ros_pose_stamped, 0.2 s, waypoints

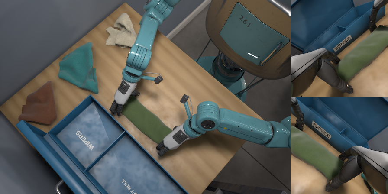R 560 -177 868, -1 10 -99, 100 0 -1, 93, tips 15 -7 125, 21 101 125, 4 101 125. L 552 30 868, -2 -10 -99, -100 5 2, 88, tips 15 5 125, 21 -98 125, 4 -98 126. Base. Camera 700 41 1773, -22 -20 -96, -69 72 1
right_pose: {position: {x: 0.5598, y: -0.1770, z: 0.8685}, orientation: {x: -0.708, y: -0.705, z: -0.032, w: 0.041}}
right_gripper: {position: 0.0929}
right_thumb: {thumb_x: 0.0148, thumb_y: -0.0069, thumb_z: 0.1246}
right_index: {index_x: 0.0207, index_y: 0.1014, index_z: 0.1254}
right_middle: {middle_x: 0.0038, middle_y: 0.1006, middle_z: 0.1254}
left_pose: {position: {x: 0.5522, y: 0.0301, z: 0.8684}, orientation: {x: 0.690, y: -0.722, z: 0.029, w: 0.043}}
left_gripper: {position: 0.0885}
left_thumb: {thumb_x: 0.0145, thumb_y: 0.0051, thumb_z: 0.1246}
left_index: {index_x: 0.0207, index_y: -0.0984, index_z: 0.1254}
left_middle: {middle_x: 0.0037, middle_y: -0.0983, middle_z: 0.1256}
base: {forward: 0.0000, left: 0.0000, turn_left: 0.000}

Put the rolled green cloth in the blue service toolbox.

right_pose: {position: {x: 0.5598, y: -0.1770, z: 0.8675}, orientation: {x: -0.708, y: -0.705, z: -0.033, w: 0.041}}
right_gripper: {position: 0.0928}
right_thumb: {thumb_x: 0.0149, thumb_y: -0.0061, thumb_z: 0.1246}
right_middle: {middle_x: 0.0038, middle_y: 0.1008, middle_z: 0.1253}
left_pose: {position: {x: 0.5522, y: 0.0301, z: 0.8674}, orientation: {x: 0.690, y: -0.722, z: 0.029, w: 0.043}}
left_gripper: {position: 0.0881}
left_thumb: {thumb_x: 0.0146, thumb_y: 0.0043, thumb_z: 0.1246}
left_index: {index_x: 0.0206, index_y: -0.0983, index_z: 0.1254}
left_middle: {middle_x: 0.0037, middle_y: -0.0979, middle_z: 0.1256}
base: {forward: 0.0000, left: 0.0001, turn_left: 0.000}
